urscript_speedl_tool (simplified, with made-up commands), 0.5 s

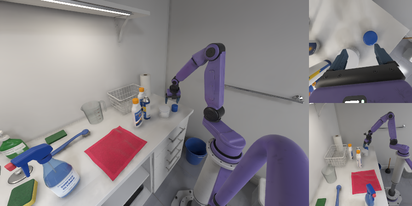R 139 435 748, -1 94 34, 100 0 4, 80. Camera 547, 0 51 86, 100 0 0

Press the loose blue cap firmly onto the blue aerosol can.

speedl(in_tool([0.029, 0.066, 0.052, -0.10, 0.02, 0.24]), a=5)
rq_move(38)
